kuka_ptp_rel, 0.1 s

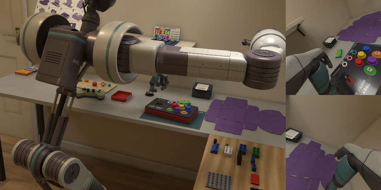R joints 122 84 -90 95 78 -60 23, 713 -635 282, 0 1 -100, 99 -16 0, 119, tips 21 -14 152, 30 130 154, 6 130 155. L joints 98 27 -86 117 37 -81 71, 638 -99 111, 1 1 -100, -94 33 -1, 22, tips 24 -29 133, 25 -88 135, 9 -55 93. Torso joints 439. Base. Camera -881 -785 729, 83 43 -36, 48 -88 5

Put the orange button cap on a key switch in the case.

R: PTP_REL {A1 0.00, A2 0.02, A3 0.00, A4 0.05, A5 -0.02, A6 0.00, A7 0.03}
L: PTP_REL {A1 -0.06, A2 2.93, A3 0.31, A4 0.82, A5 0.59, A6 1.55, A7 -1.45}
L: GRIP(22.3)
